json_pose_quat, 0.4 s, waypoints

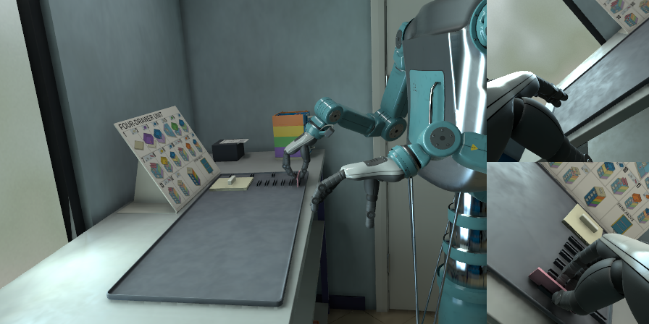R 434 -229 833, 0 0 -100, 98 -18 0, 9, tips 15 35 125, 21 58 125, 4 59 125. L 388 243 883, 42 0 -91, -91 0 -42, 96, tips 15 12 123, 21 -106 124, 4 -106 125. Base. Camera 532 989 1184, 6 -97 -23, -99 -3 -9
{"right": {"position": [0.434, -0.229, 0.833], "rotation": [0.000, -0.769, -0.639, -0.001], "gripper": 0.009, "thumb": [0.015, 0.035, 0.125], "index": [0.021, 0.058, 0.125], "middle": [0.004, 0.059, 0.125]}, "left": {"position": [0.388, 0.243, 0.883], "rotation": [0.154, -0.691, 0.690, -0.151], "gripper": 0.096, "thumb": [0.015, 0.012, 0.123], "index": [0.021, -0.106, 0.124], "middle": [0.004, -0.106, 0.125]}, "base": [0.000, 0.000, 0.000]}

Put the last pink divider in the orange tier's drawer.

{"right": {"gripper": 0.001, "thumb": [0.016, 0.041, 0.125], "index": [0.021, 0.055, 0.126], "middle": [0.004, 0.055, 0.126]}}
